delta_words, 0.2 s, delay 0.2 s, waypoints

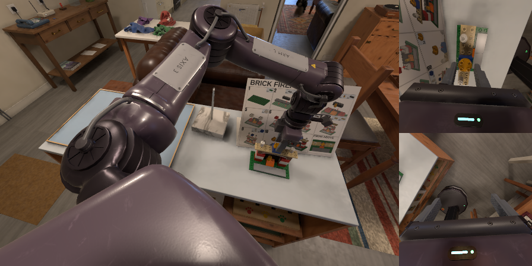R 514 283 -77, 4 100 1, 51 -1 -86, 110. L 298 506 359, 0 100 0, -27 0 -96, 37. Base. Head 54 50. Camera 635, 0 77 63, 100 0 0

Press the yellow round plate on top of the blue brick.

R right 0 tipaway 0 L left 63 up 38 away 4 tipaway 0 open 40 B500501500 E500500
